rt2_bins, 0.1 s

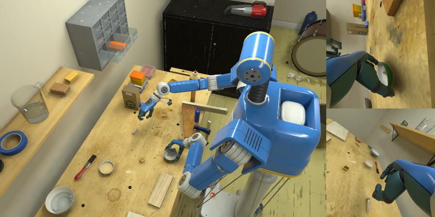R 624 -76 176, 17 26 -95, 52 79 31, 10, tips 18 29 106, 18 65 108, 6 43 74. L 421 20 27, 36 54 -76, -83 56 1, 57, tips 15 2 125, 15 -96 125, 7 -43 74. Base. Camera 147 856 1436, 24 -62 -75, -94 -33 -2

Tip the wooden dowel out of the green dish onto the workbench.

0 128 128 128 128 128 128 228 128 128 128 128 128 128 128 128 128 128 128 128 128 128 128 119 128 127 128 128 129 128 128 128 128 128 128 128
